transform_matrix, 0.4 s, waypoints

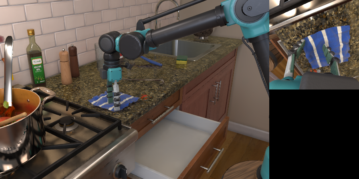R 767 329 932, 1 0 -100, 99 -12 1, 66. Camera -126 761 1414, 79 -47 -39, -51 -86 0
matrix: 0.119 0.993 0.007 0.767 0.993 -0.119 -0.004 0.329 -0.003 0.007 -1.000 0.932; gripper: 0.066

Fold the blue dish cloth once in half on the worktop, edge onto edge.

matrix: 0.299 0.954 -0.003 0.784 0.954 -0.299 0.000 0.319 -0.001 -0.003 -1.000 0.962; gripper: 0.058
